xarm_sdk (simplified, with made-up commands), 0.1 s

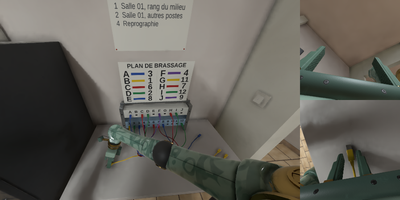R 495 46 846, -17 37 -91, 88 -37 -31, 28. L 219 349 1301, 0 -14 99, -90 -44 -6, 110. Base. Head -25 32. Camera 125 -38 1467, 77 -36 -53, -42 -91 0
right.set_servo_cartesian([495.4, 46.0, 845.6, -161.1, -15.0, 62.2])
right.set_gripper_position(215)
left.set_servo_cartesian([219.1, 348.6, 1301.5, -3.6, -7.3, 116.4])
left.set_gripper_position(850)
base.move(0.0, 0.0, 0.0)
head.move(-25.0, 31.9)

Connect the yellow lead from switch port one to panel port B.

right.set_servo_cartesian([495.0, 46.3, 845.9, -161.0, -15.0, 62.3])
left.set_servo_cartesian([219.2, 348.7, 1301.4, -3.6, -7.3, 116.4])
